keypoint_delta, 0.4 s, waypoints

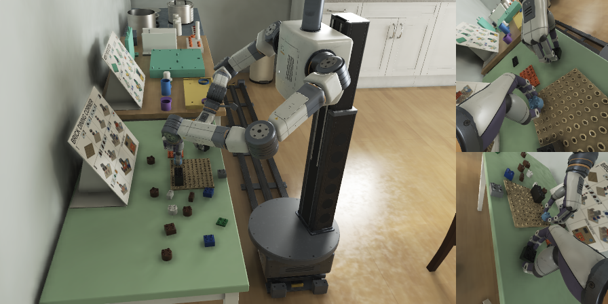R -76 896 1469, 0 100 0, -56 0 -83, 36, tips 15 20 125, 24 71 126, 6 72 125, -10 41 66, -22 39 60. L -174 882 1342, -2 100 0, 15 1 -99, 24, tips 15 -25 124, 24 -64 125, 6 -64 125, -10 -43 56, -22 -42 51. Base. Camera 918, 1 53 85, 100 -3 0

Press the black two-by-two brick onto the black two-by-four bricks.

R500499500488501482512501518t500505500i500492500m500492500r500500499l501500500 L499510500500499514505500486t503476493i498511496m500512495r500500500l501501500 B500500500
